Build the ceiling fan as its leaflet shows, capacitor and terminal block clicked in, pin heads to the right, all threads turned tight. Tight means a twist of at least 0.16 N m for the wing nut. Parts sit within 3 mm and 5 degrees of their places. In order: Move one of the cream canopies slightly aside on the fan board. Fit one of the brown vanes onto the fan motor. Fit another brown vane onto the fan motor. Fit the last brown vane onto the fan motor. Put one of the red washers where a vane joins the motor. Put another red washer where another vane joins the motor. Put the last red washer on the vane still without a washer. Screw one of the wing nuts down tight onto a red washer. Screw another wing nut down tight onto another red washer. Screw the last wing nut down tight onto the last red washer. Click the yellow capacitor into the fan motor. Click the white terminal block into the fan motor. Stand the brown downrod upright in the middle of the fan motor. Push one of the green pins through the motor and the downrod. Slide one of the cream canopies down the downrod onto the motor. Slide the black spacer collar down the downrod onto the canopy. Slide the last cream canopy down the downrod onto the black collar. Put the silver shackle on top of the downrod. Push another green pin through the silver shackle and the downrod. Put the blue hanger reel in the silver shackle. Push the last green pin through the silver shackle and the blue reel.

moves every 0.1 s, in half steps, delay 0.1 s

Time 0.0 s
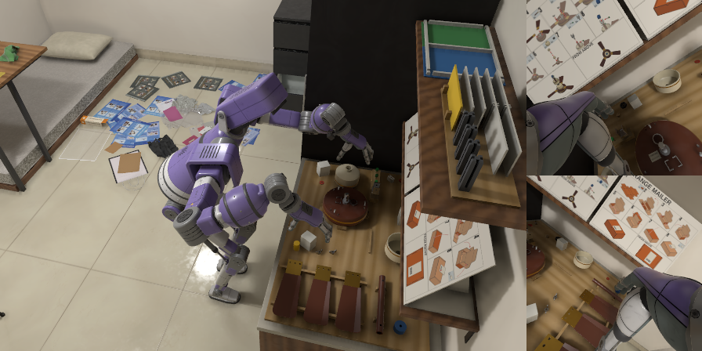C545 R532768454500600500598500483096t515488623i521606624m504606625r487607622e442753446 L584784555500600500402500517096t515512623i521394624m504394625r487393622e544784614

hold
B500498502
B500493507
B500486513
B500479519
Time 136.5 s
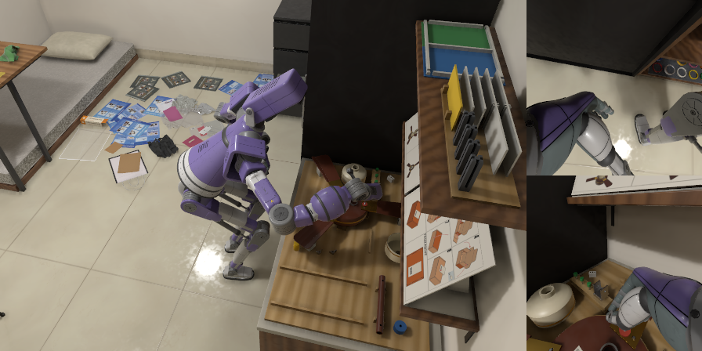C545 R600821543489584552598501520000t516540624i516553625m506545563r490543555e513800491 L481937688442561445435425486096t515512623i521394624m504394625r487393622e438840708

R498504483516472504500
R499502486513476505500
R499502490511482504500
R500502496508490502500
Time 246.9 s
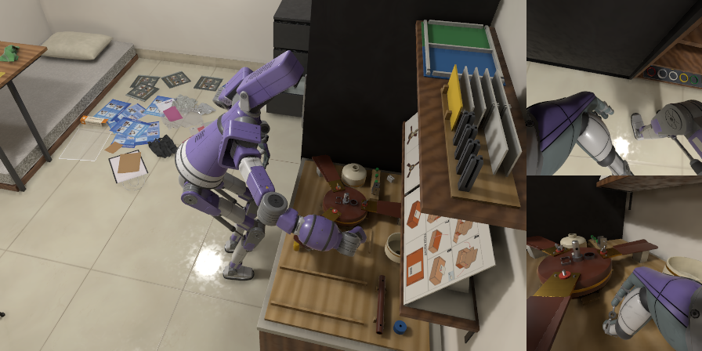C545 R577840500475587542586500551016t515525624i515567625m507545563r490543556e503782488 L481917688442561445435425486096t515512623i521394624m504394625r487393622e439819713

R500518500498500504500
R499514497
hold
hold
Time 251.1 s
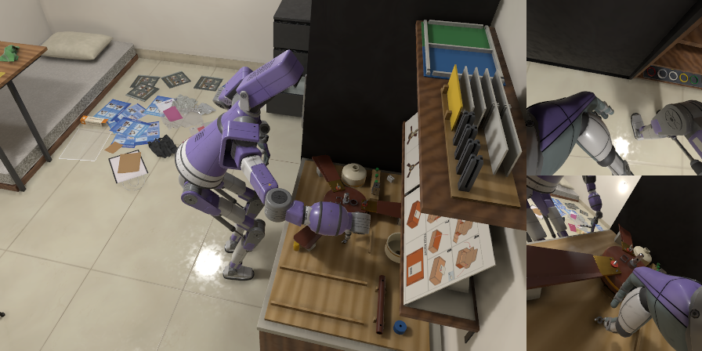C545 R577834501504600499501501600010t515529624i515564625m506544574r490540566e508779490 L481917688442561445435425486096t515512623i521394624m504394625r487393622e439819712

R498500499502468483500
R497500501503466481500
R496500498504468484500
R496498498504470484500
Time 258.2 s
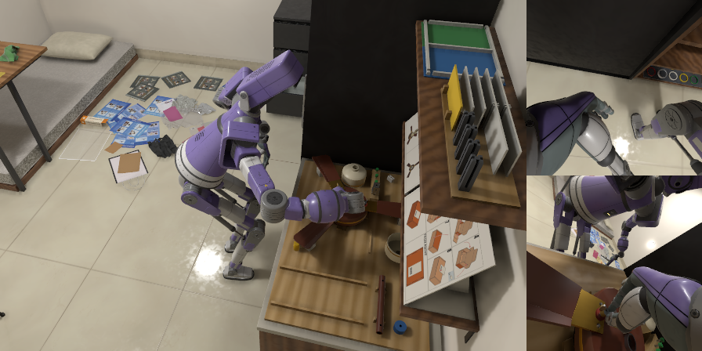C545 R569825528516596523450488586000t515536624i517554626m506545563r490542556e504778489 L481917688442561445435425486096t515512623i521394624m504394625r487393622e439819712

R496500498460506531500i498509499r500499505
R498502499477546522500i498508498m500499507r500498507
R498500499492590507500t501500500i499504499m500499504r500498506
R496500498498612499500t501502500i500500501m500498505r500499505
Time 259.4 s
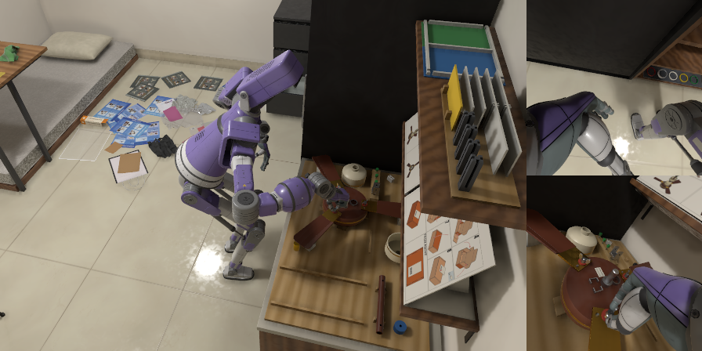C545 R567826527499600499595501532000t514536623i517558624m506544572r490540564e480774483 L481917688442561445435425486096t515512623i521394624m504394625r487393622e439819712

R500500500500596500500m500500497r500500497
R502502501500606500500t503505498i501494498m500500497
R500502500500614500500t502498501i500499500m500500497r500500497e598512517
R500502500500614500500t502497501i500501500m500500497r500501497
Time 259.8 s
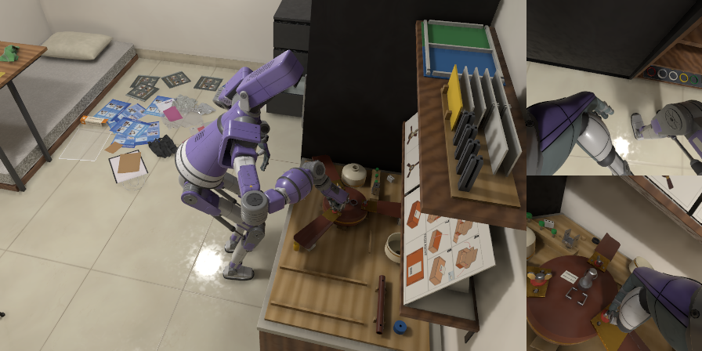C545 R567825527500600500591500459000t513541621i517553623m506544568r490540561e487775484 L481917688442561446435425486096t515512623i521394624m504394625r487393622e439819712

R500502500497590501500t502496502i499502501r500501498
R500502500497544501500t502496501i499504501r500502500
R500502500499514502500m500500501r500501502
Rt503496501i499504501m500500503
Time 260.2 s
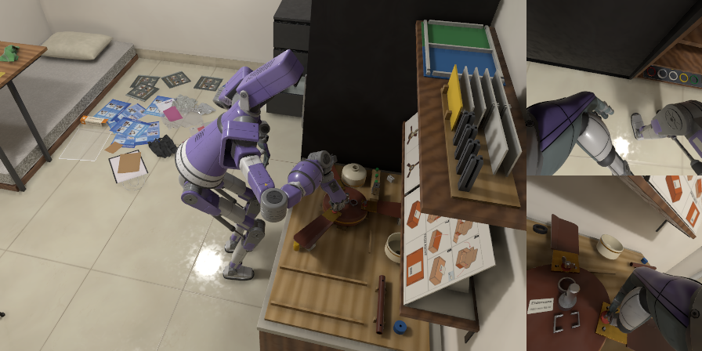C545 R568825527501600500559499420000t512539622i516555624m507544566r490542559e504777489 L481917688442561446435425486096t515512623i521394624m504394625r487393622e439819712

Rt503497501i500501501r500499503
R500498500501474503500m500500503
R500492500501428503500r500499502
R500486500501398503500m500500502r500500502
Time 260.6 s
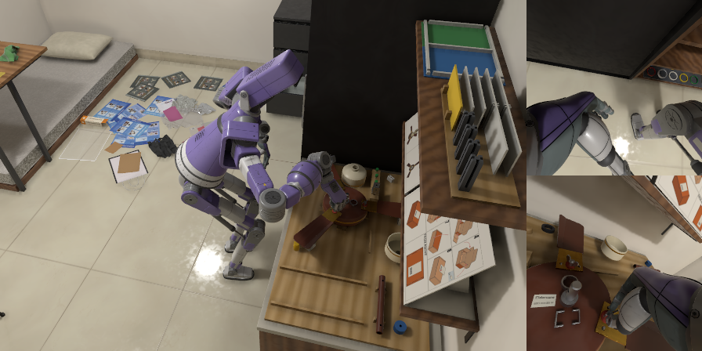C545 R568825527499600500570501429001t514535624i516558625m507544570r490541562e503777488 L481917688442560445435425486096t515512623i521394624m504394625r487393622e439819712

R499484502502390501500t500497501i499504500m500499504r500499504
R500484500503390499500t500497501
R501488498503400499500m500500502r500500502
R501492498503404499500m500501501e467500498
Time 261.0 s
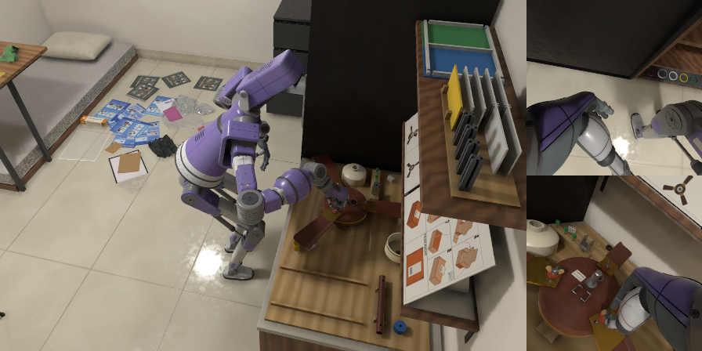C545 R567822527498600499600502500004t515533624i516561625m507543574r490540566e484774483 L481917688442561445435425486096t515512623i521394624m504394625r487393622e439819712

R500496500503408499500
R501496498503408499500
R501498498503404499500
R500500500503398499500e554506505
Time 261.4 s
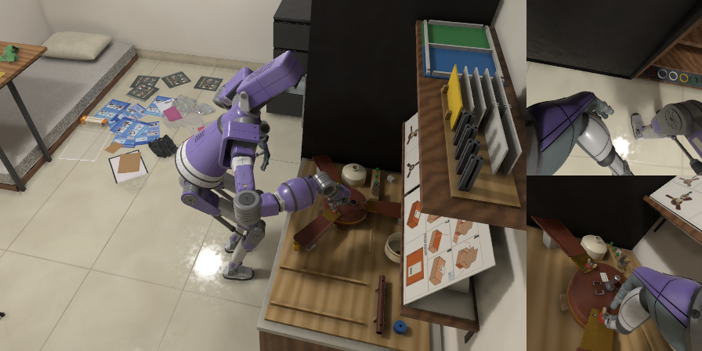C545 R567821527498600499577502564006t515532624i515561625m507544574r490540566e482774483 L481917688442561445435425486096t515512623i521394624m504394625r487393622e439819713

R501500503503394499500e572502510
R502500501503390499500
R500500500500386500500e601504528
R499502502500384500500
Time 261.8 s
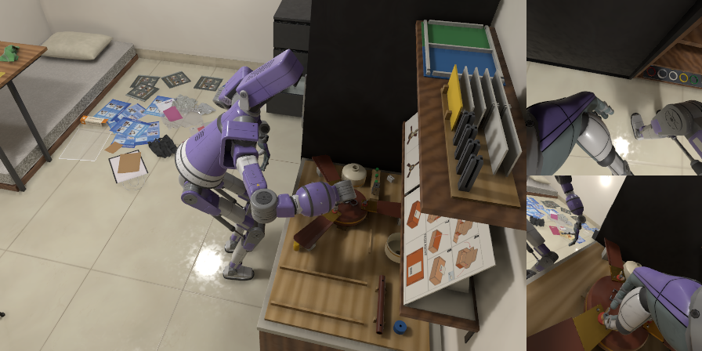C545 R567821527499600501509500600006t515532624i515561625m507544574r490540566e496775486 L481917688442560445435425486096t515512623i521394624m504394625r487393622e439819712

R500498500500384500500
R500500500500386500500e589500546
R500506500500398500500
R500520500497442501500
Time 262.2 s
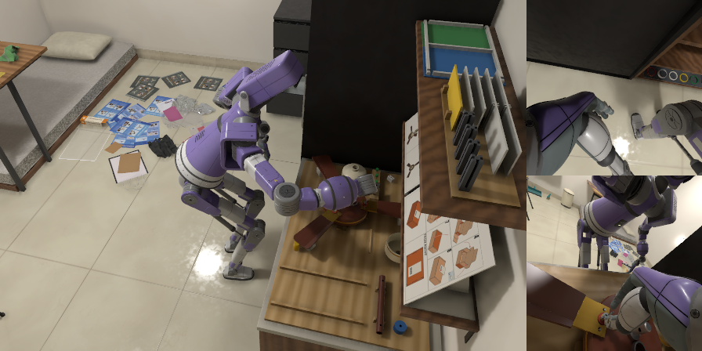C545 R568821527499600501431499573006t515532624i515561625m507544574r490540566e516776494 L481917688442561446435425486096t515512623i521394624m504394625r487393622e439819712

R498530499497494501500
R498522499497554501500
R498508499497596501500
R500500500498612499500e417492455
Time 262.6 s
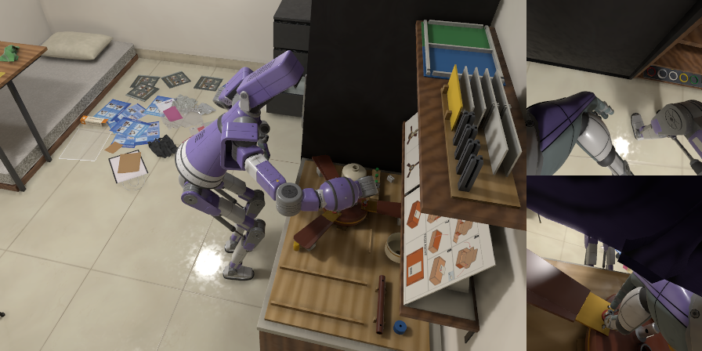C545 R567826527499600500440499580006t515532624i515561625m507544574r490540566e518778496 L481917688442561445435425486096t515512623i521394624m504394625r487393622e439819713

R500500500498616499500
R500500500500616500500
R500500500500614500500t501501500
R500500500499610497500
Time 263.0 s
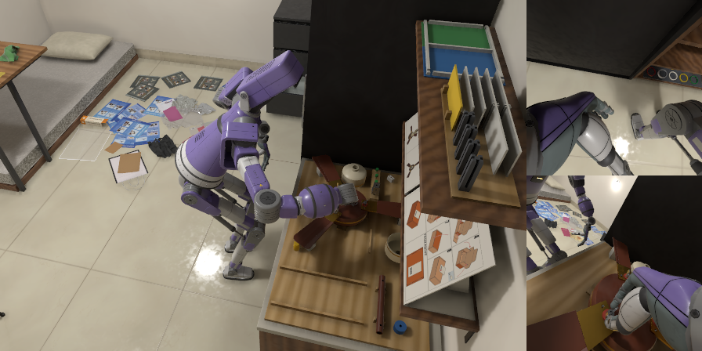C545 R567826527498600499521501598006t514532625i515562625m507544574r490540566e499776487 L481917688442561445435425486096t515512623i521394624m504394625r487393622e439819713

R500500500499606497500i500499501
R500498500501600498500
R500498500501594498500
R500500500500590500500t502501500
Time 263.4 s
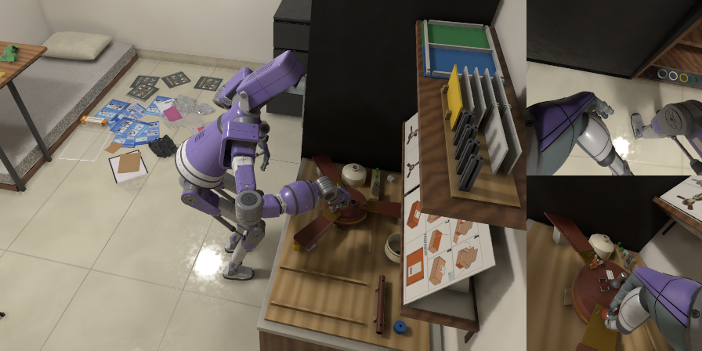C545 R567826527498600500582502557006t514532625i515562626m507544574r490540566e483774483 L481917688442561445435425486096t515512623i521394624m504394625r487393622e439819713

R500500500498590499500i500499499
R500500500498590499500t502502499
R503500499498598499500
R503500499498610499500i500498499e579510509
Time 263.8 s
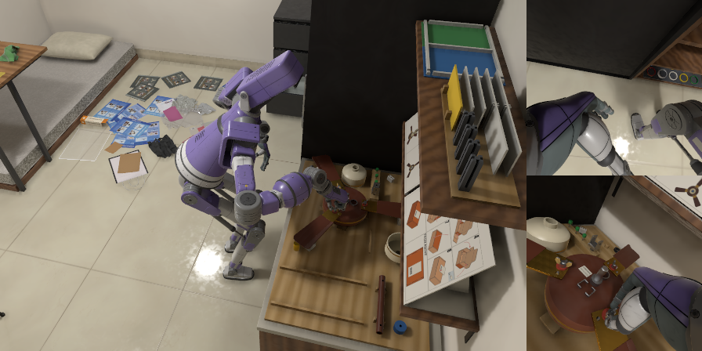C545 R567826527498600500600502494006t515532624i516562626m507544574r490540566e482774483 L481917688442561446435425486096t515512623i521394624m504394625r487393622e439819713

R503500499498618499500t502501500
R501498498498614499500e611508531
R500500500497576501500
R500498500497534501500t502502500
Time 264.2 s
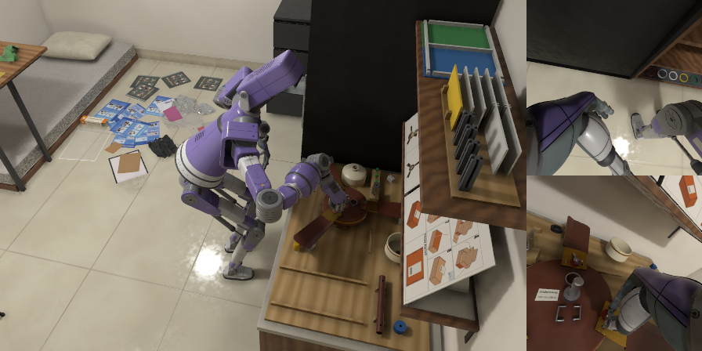C545 R568826527500600501565501424006t515532624i516561625m507544574r490540566e500777487 L481917688442561446435425486096t515512623i521394624m504394625r487393622e439819712

hold
Ri500500501
hold
R500500500499496502500t502503499i500501500
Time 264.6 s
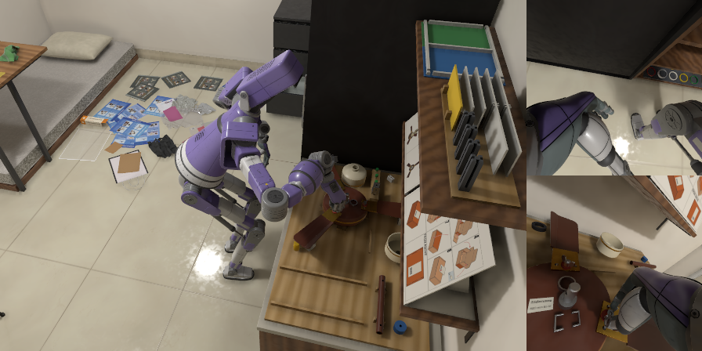C545 R567826527499600500559500419006t515532625i516561626m507544574r490540566e505777489 L481917688442561445435425486096t515512623i521394624m504394625r487393622e439819712

R503494499500462500500
R503488499502418501500
R500482500502394501500
R498482499503390499500
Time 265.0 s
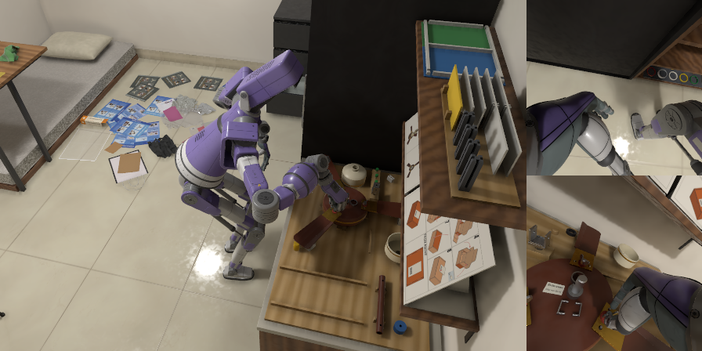C545 R568824527498600500586501449004t516534624i516561625m507544574r490540566e497776486 L481917688442561445435425486096t515512623i521394624m504394625r487393622e439819712

R500486500503394499500t499499500
R500490500501402498500
R500494500503406499500
R500496500503408499500
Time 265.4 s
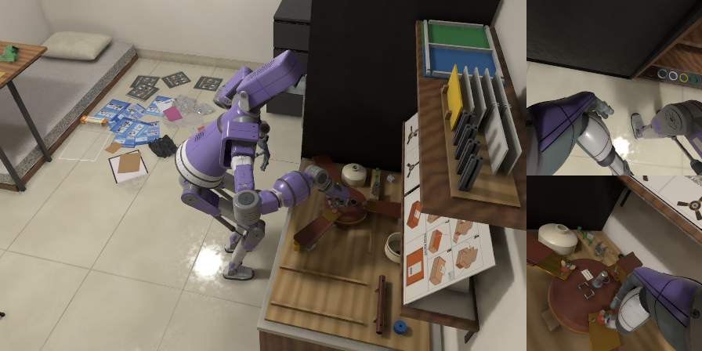C545 R568821527499600499597502523004t516533624i516561625m507544574r490540566e481773483 L481917688442561445435425486096t515512623i521394624m504394625r487393622e439819712

R501498498503410499500
R501500498502404501500
R500500500502400501500
R501500503502392501500e577508512
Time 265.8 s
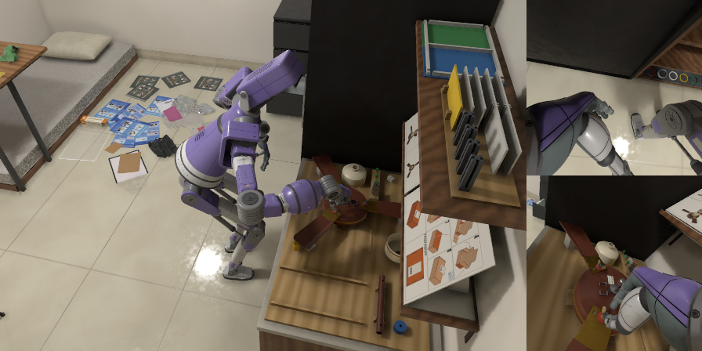C545 R568821527499600499561501580005t516533624i516561625m507544574r490540566e484774483 L481917688442561445435425486096t515512623i521394624m504394625r487393622e439819712

R501500503501388498500
R500500500501386498500e598502528
R500502500500384500500
R500498500499384502500
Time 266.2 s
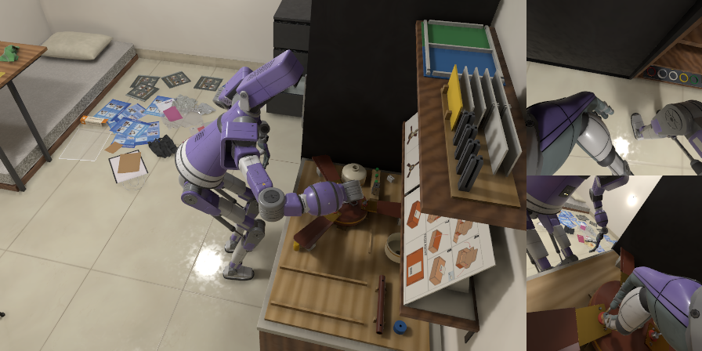C545 R568821527500600500482500598005t516533624i516561625m507544574r490540566e502776488 L481917688442561446435425486096t515512623i521394624m504394625r487393622e439819712

R500500500499384502500
R500510500499410502500
R500526500497456501500
R498528499497512501500e491504495
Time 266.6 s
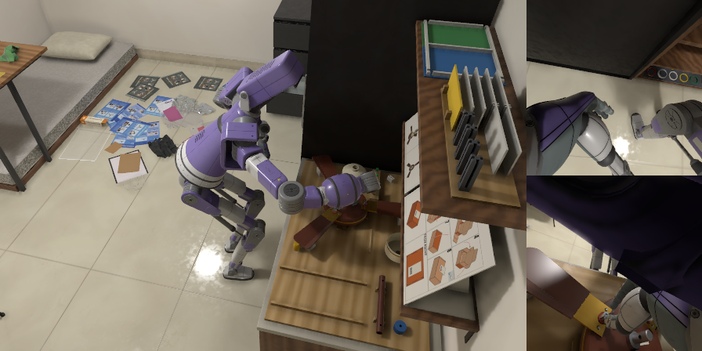C545 R568823527499600501422499562005t516533624i516561625m507544574r490540566e520777497 L481917688442561446435425486096t515512623i521394624m504394625r487393622e439819713

R498516499498570499500e454496471
R498504499498602499500e424492456
R500500500498614499500
R500500500500616500500t500499501
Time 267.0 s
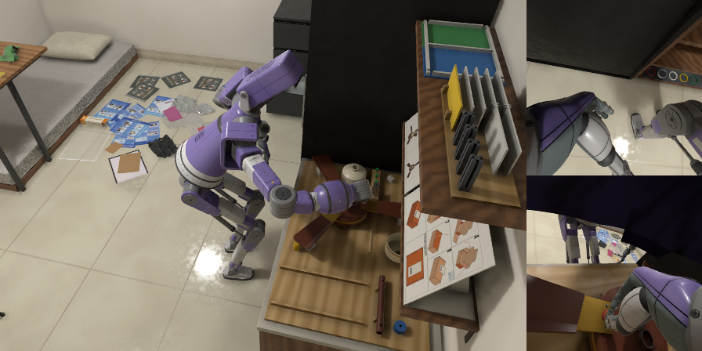C545 R568826527499600499464500593005t515533624i516562625m507544574r490540566e512777492 L481917687442560445435425486096t515512623i521394624m504394625r487393622e439819712

R501500498500616500500
R501500498500612500500
R501500498499612497500i499499500
R500500500499606497500
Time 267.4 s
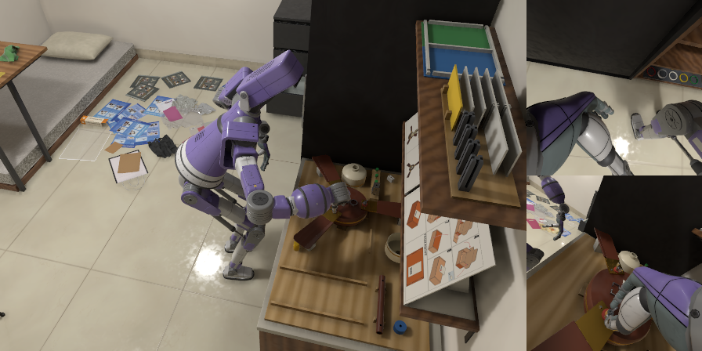C545 R568826527498600499546502589006t514532625i516562625m507544574r490540566e492776485 L481917688442561445435425486096t515512623i521394624m504394625r487393622e439819713

R500500500501596498500
R501500498501590498500
R501500498500588500500t501501499
R501500498498590499500
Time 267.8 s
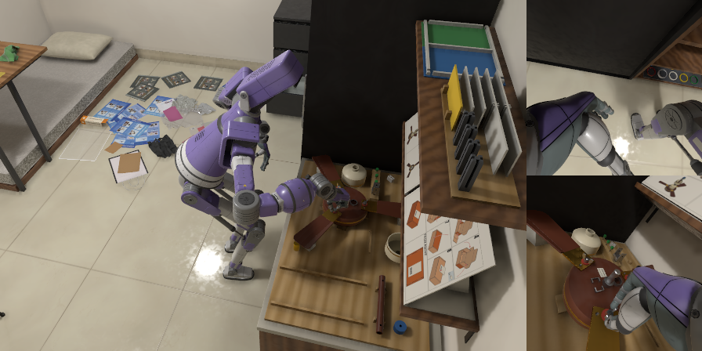C545 R567826527499600500593501537006t514531625i515561625m507544574r490540566e480774483 L481917688442561445435425486096t515512623i521394624m504394625r487393622e439819713

R503500499498592499500
R503500499498602499500
R503500499498610499500e585512512
R501500498499616497500t501501500
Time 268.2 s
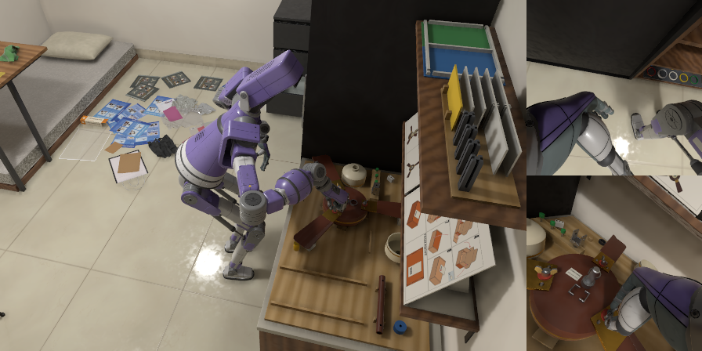C545 R567826527498600500595502468006t515532624i515561625m507544574r490540566e486775484 L481917688442561446435425486096t515512623i521394624m504394625r487393622e439819713

R501500498498606499500e603506529
R500500500497564501500t501502500
R502498501497522501500
Rt502503500
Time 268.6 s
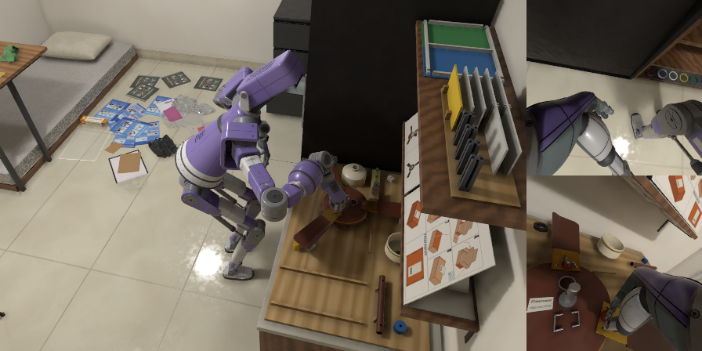C545 R568826527499600499559500420007t514531624i515561625m507544574r490540566e504777489 L481917688442561446435425486096t515512623i521394624m504394625r487393622e439819712

hold
Rt502504500
hold
R500496500503470499500
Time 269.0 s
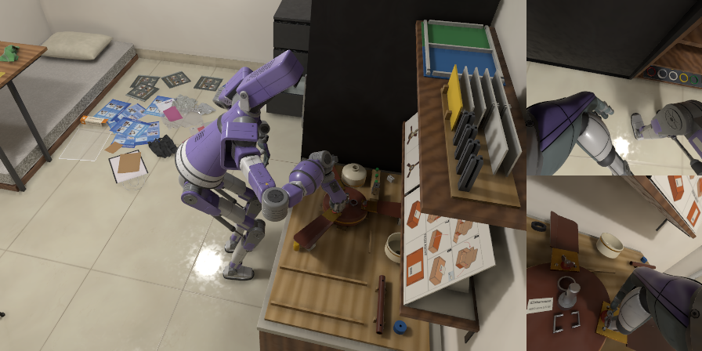C545 R568826527499600499559500419006t514531625i515561625m507544574r490540566e505777489 L481917688442561445435425486096t515512623i521394624m504394625r487393622e439819713

R500490500503424499500t503504499
R498484499503398499500
R497482501503390499500
R499484502501394498500t500499500
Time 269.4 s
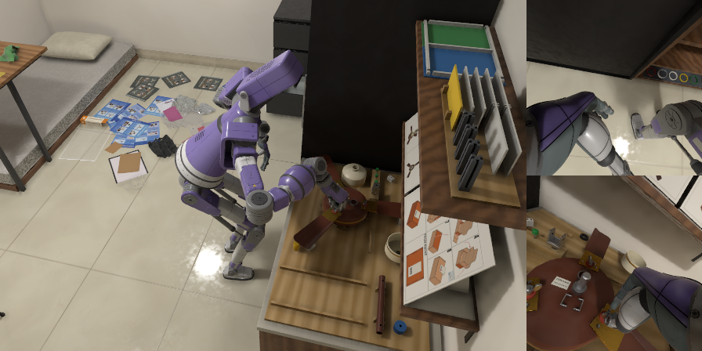C545 R567823527499600500593501463003t517535624i515561625m507544574r490540566e492775485 L481917688442561445435425486096t515512623i521394624m504394625r487393622e439819713

R500490500501400498500t499498500
R500494500503404499500t498498500
R501496498503408499500
R503498499501408498500t499499500
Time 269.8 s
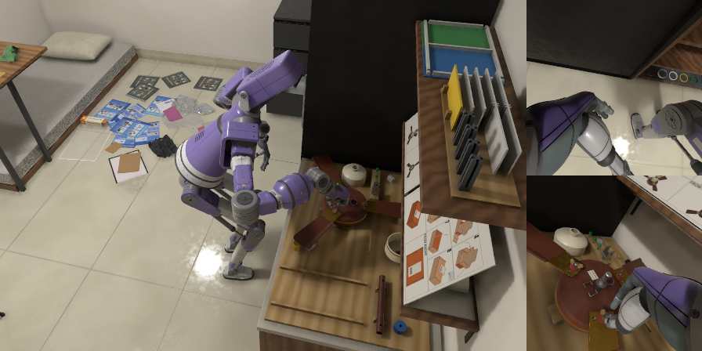C545 R567821527499600500594501535004t515533624i515561625m507544574r490540566e480773483 L481917688442561445435425486096t515512623i521394624m504394625r487393622e439819713

R502500501501404498500
R500500500503402499500
R500500500501396498500
R500500500500388500500e588506518
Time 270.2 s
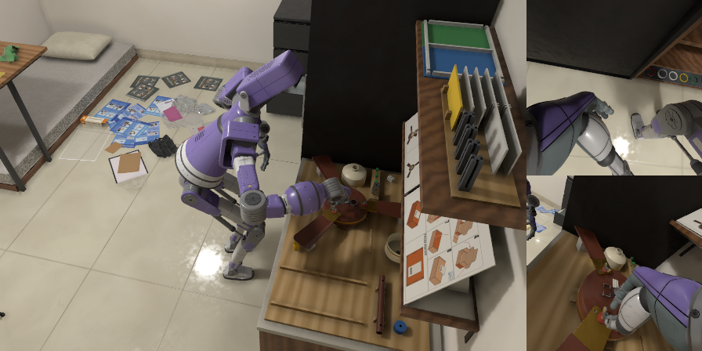C545 R568821527500600501547500588005t515533624i515561625m507544574r490540566e487775484 L481917688442561445435425486096t515512623i521394624m504394625r487393622e439819713

R499500502500386500500
R502500501500384500500
R500502500498386499500e598502542
R500502500498386499500
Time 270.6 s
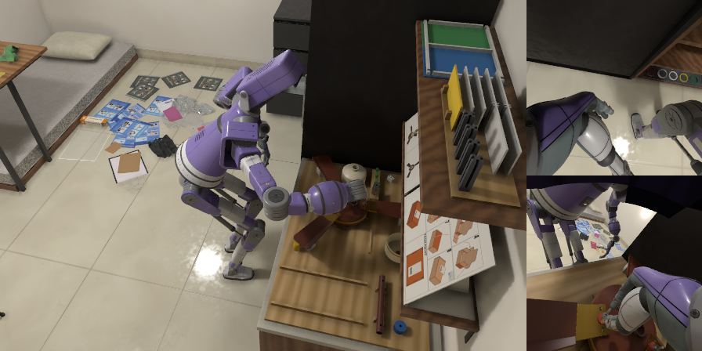C545 R568821527500600502465499594005t515532624i515561625m507544574r490540566e506776490 L481917688442561446435425486096t515512623i521394624m504394625r487393622e439819712

R500504500497402501500
R500522500497444501500
R498530499497502501500
R498520499497560501500
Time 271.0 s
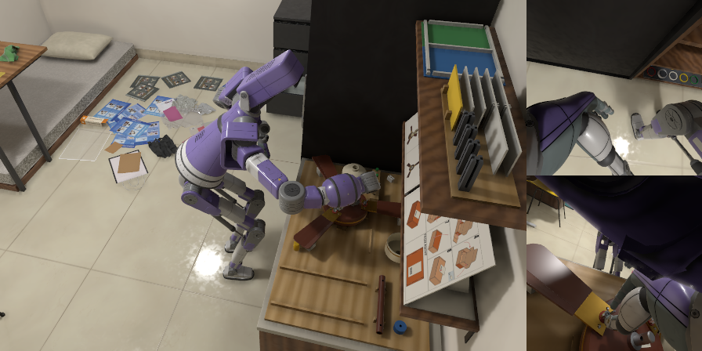C545 R568824527500600501422499562005t515532624i515561625m507544574r490540566e520777497 L481917688442560445435425486096t515512623i521394624m504394625r487393622e439819713

R500506500498598499500e429496459
R500500500500612500500
R500500500500616500500
R501500498500618500500
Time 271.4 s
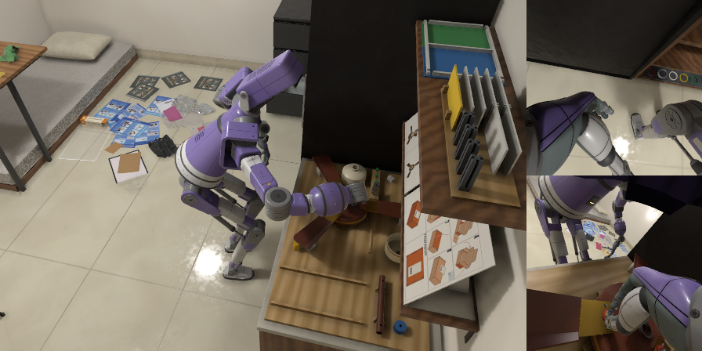C545 R567826527500600500480500598006t514532624i515561625m507544574r490540566e508777490 L481917688442561445435425486096t515512623i521394624m504394625r487393622e439819712

R501500498500616500500
R500500500501612498500
R500500500501606498500
R501500498501596498500
